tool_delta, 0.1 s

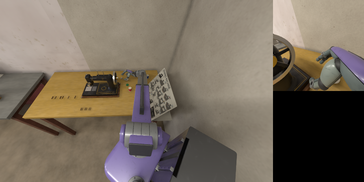R -141 749 782, -76 62 -19, -35 -16 92, 55, tips 15 12 122, 24 82 123, 6 82 123, -9 31 78, -18 32 70. Base. Head -55 52. Camera 1670, 0 79 61, 100 0 0

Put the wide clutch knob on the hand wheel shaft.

R473517504511464493499t500502500i500501500m500500500r500500499l500500501 B500500500
